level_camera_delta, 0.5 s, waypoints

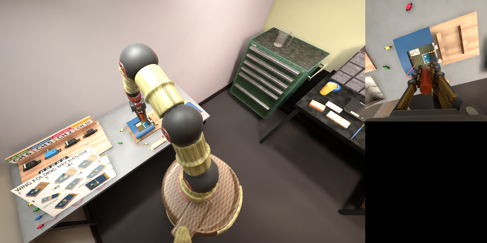R -283 889 578, -1 100 -3, 92 2 38, 21. Base. Camera 1046, 0 85 52, 100 0 0

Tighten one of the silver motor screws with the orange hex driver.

R500505500501525499491 B500500500
